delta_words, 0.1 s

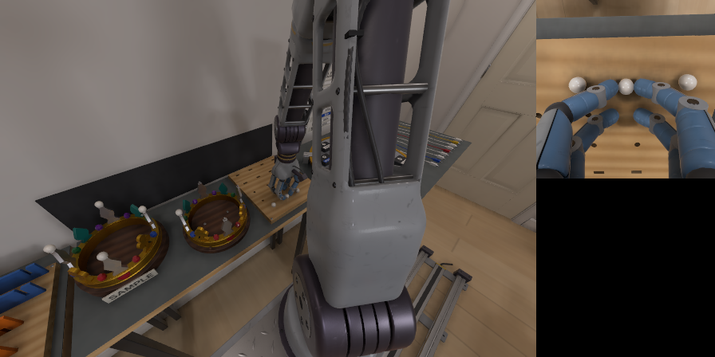R 58 471 474, 0 100 0, -79 0 -61, 15, tips 18 -15 146, 18 17 146, -18 16 146, -18 -16 146. Camera 487, 0 65 76, 100 0 0

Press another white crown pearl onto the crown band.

R close 6t500504500i500496500m500496500r500505500
